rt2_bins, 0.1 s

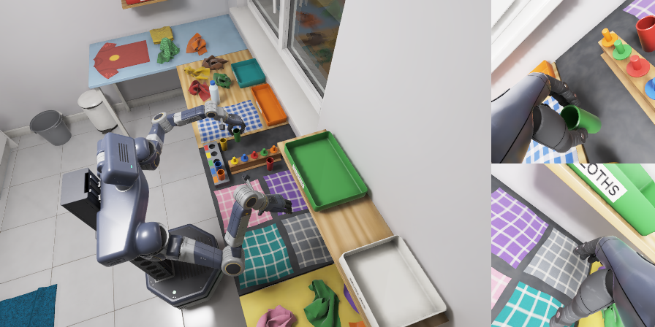R 558 -193 273, 0 0 -100, 100 0 0, 96, tips 15 -12 123, 21 106 124, 4 106 125, -13 107 122, -28 104 102. L 551 372 145, 0 1 -100, -100 0 0, 32, tips 15 -22 124, 23 -67 125, 6 -70 125, -10 -40 60, -21 -40 54. Base. Camera 361 -652 1338, 12 56 -82, 95 -29 -6

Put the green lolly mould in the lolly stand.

0 128 128 128 128 128 128 0 128 128 128 128 128 128 128 128 128 128 128 128 128 128 128 116 122 133 128 128 128 210 128 128 128 128 128 128 128 128 128 128 128 128 128 128 128 128 128 128
